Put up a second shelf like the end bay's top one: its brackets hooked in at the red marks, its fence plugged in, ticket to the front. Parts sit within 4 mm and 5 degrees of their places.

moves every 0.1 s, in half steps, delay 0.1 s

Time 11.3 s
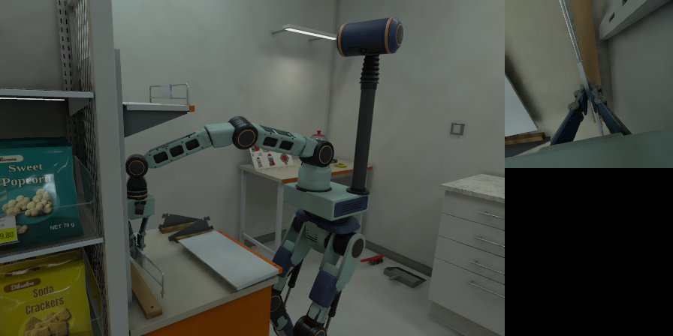C511 R409613486498600497425497434007e489519518

R534478521502464497500
R534480518504464495500
R534482518504464495500
R534484518502464497500
R533486520501464498500
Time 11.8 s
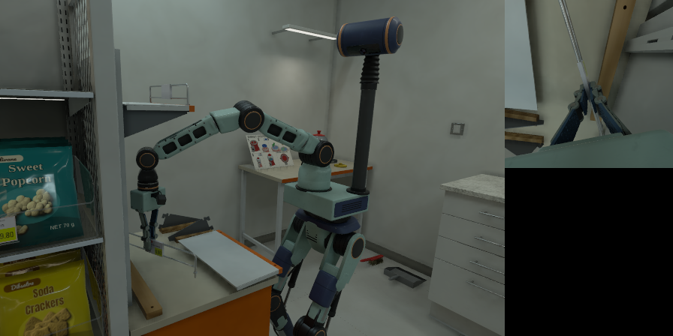C511 R419608492501600499456500410007e495503520

R534486518501464498500
R532490517501464498500
R532492517501464498500
R531494516501464498500
R529494512498464499500
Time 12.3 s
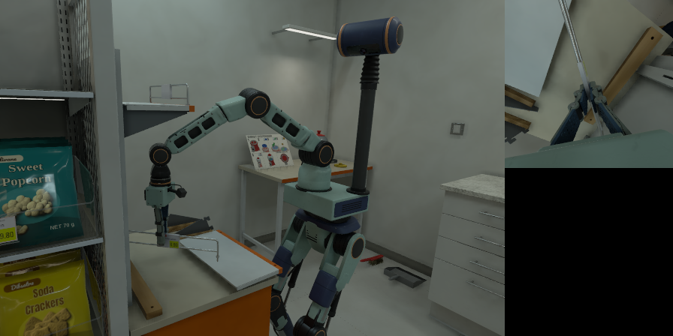C511 R428606497501600500489500401007e499493523

R527494514500462497500
R524496511501462498500
R521496509500464500500
R521498506498466499500
R519496505500464497500
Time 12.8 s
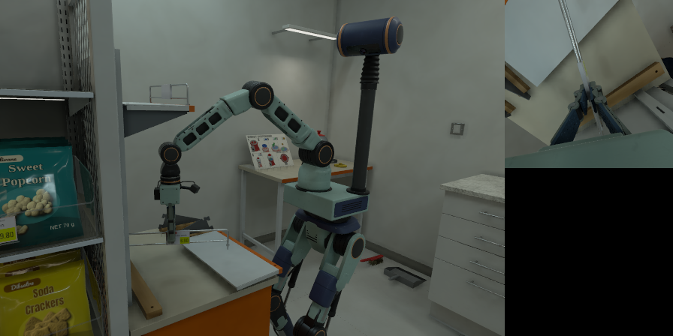C511 R434605499501600500524500403007e501486527

R514498501501464498500
R511498499500464500500
R508500499500464500500
R507498498500464500500
R504500495498464499500
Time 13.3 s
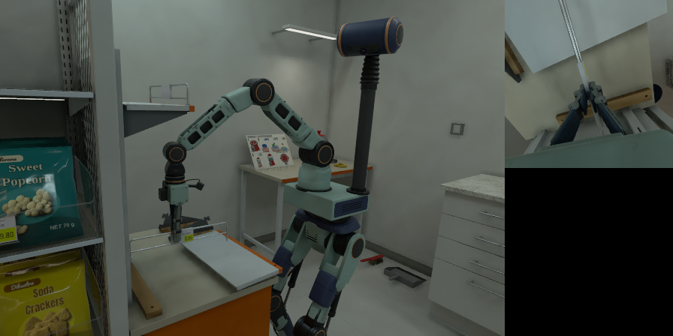C511 R437605499501600500553500415007e502485530

R502500494498464499500
R499500492501464498500
R494498488500464500500
R491500485500464500500
R490500487500464500500
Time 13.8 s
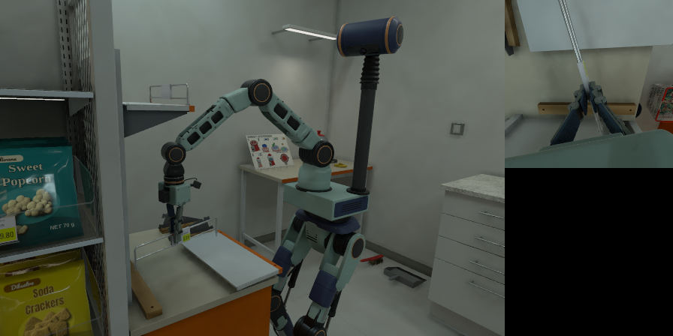C511 R437605497502600500581499441007e499486532

R487500485500464500500
R483500482500462500500
R482502481499464502500
R479504479499464502500
R477504477500464500500
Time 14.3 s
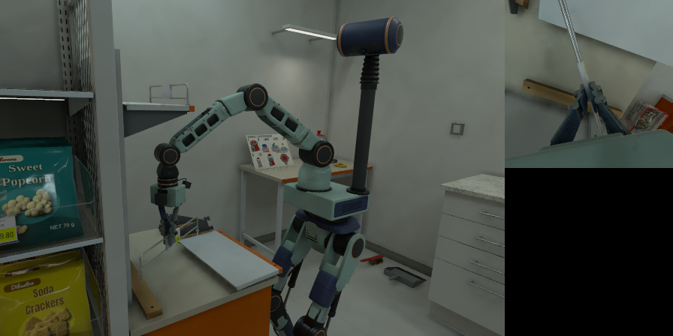C511 R432605492501600500596499473007e495491531

R475504476500464500500
R473506476499464502500
R470506477499464502500
R471506478499464502500
R471508475499464502500
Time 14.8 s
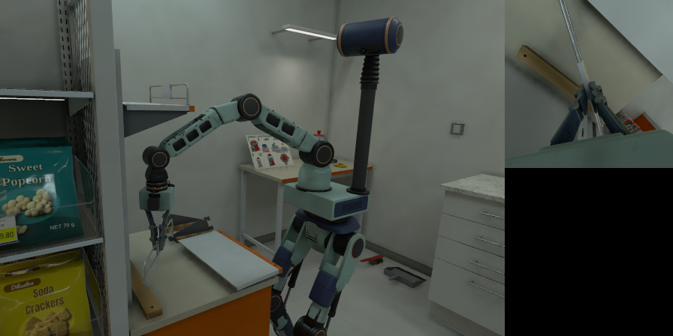C511 R424607485501600500600499508007e490501530

R471510475499464504500
R471510475499464504500
R468510476498464503500
R467512477498464503500
R470512480499466504500
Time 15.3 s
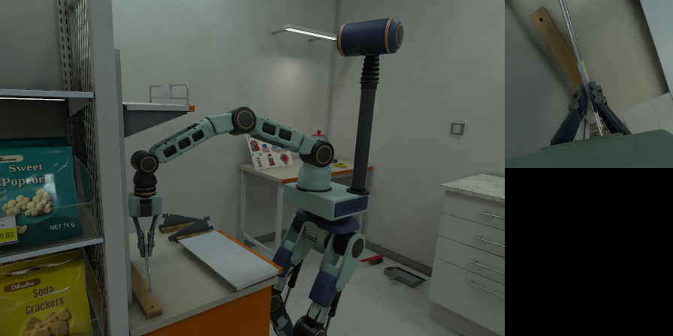C511 R416610479499600498591502541007e486513527

R475512480499470504500
R483516487499480504500
R490522493499490502500
R495514496
hold
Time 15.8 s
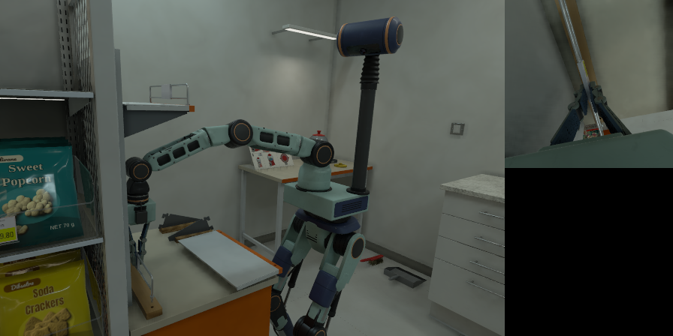C511 R412615476497600497583504556007e484521525

hold
hold
hold
R500498500500498500500
hold
hold
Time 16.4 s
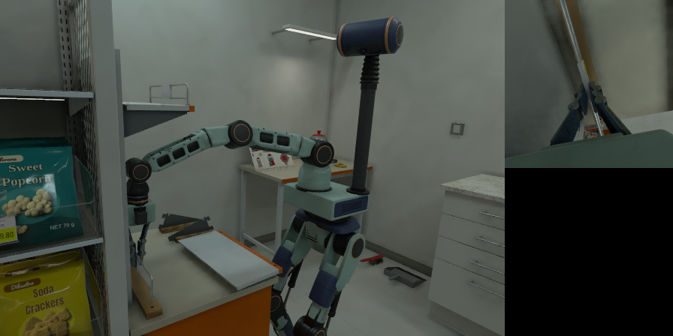C511 R412615476497600497583504556007e484522525

hold
R503508500
R503516500
R503518500500498503500
R500514500
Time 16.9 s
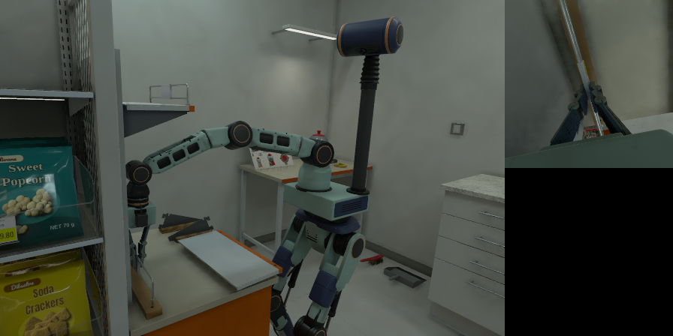C511 R412618475496600497582505557007e484522525

R500506500500500500500
hold
hold
hold
R500504500
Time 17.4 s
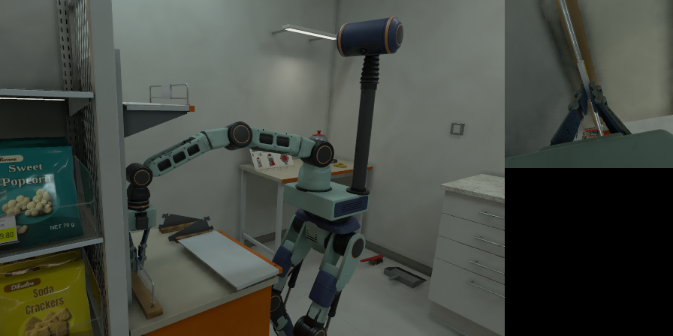C511 R412619475497600497582505557007e484523525

R499510502
R500514500
R500512500
R500506500
hold
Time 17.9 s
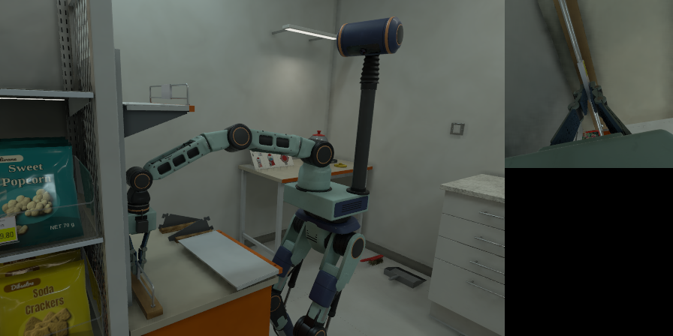C511 R412621475497600497582505557007e484525525

hold
R500498500
R500498500500500500517
hold
R500496500
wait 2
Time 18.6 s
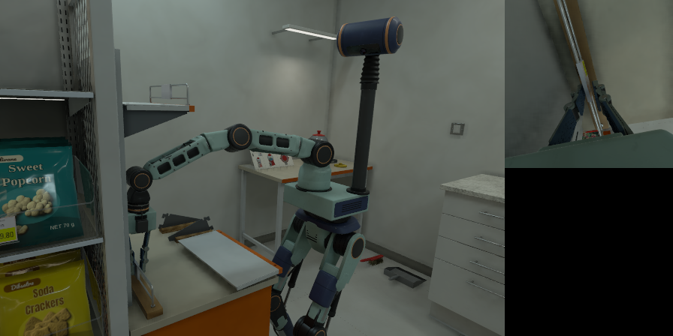C511 R412621475496600497582505557024e484525525

hold
R502480501
R502458501500500500504
R502442507500504500500
R507444518500508500500
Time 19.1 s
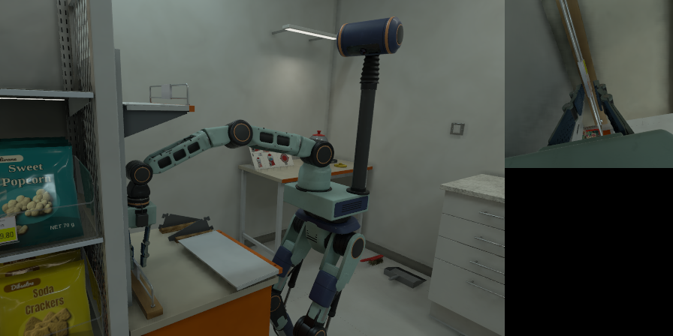C511 R412613476496600497583505556028e485519526

R511454539500518500500
R516464558500528497500
R520474569500534497500
R519480573501536498500
R523484575501536498500
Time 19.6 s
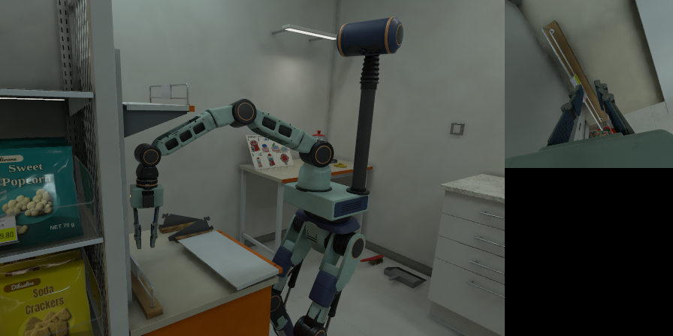C511 R417604491496600498594505533028e488500535

R523488575500534497500
R523492575500536497500
R523494575500536497500
R524496574500536497500
R523498575501536498500
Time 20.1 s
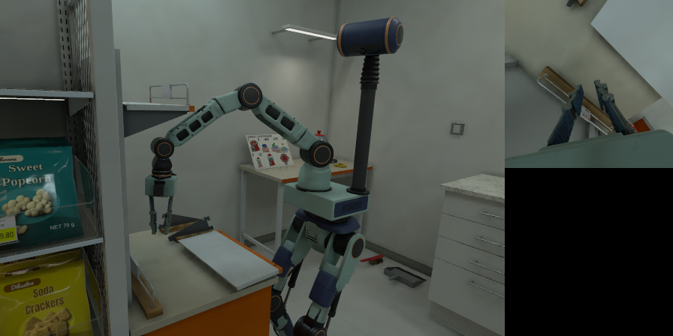C511 R423602512497600498600503499028e493487545

R523500575501536498500
R524500577500536497500
R524500577500536497500
R523500575501536498500
R524498574501536498500
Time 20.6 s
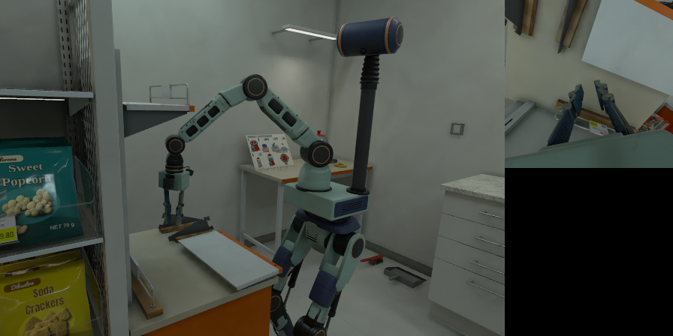C511 R429602532497600499594502465028e498479552

R524498577500534497500
R524498577500534497500
R523498575501536498500
R524498571501536498500
R524498574500536497500
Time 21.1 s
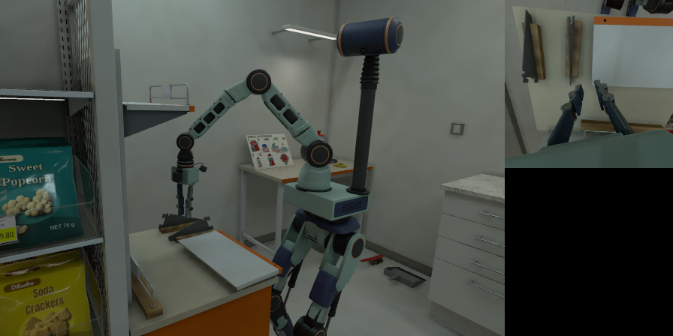C511 R436602553498600500577501436028e503474559

R523498575500536497500
R522500573501536498500
R519514560501530498500
R515530549501524498500
R508540529
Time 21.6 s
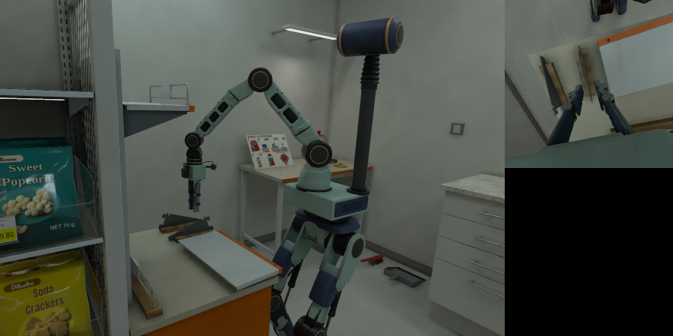C511 R441605571500600500554500416028e504473565

R503536510500504500500
R501524498
hold
R500500500
hold
hold
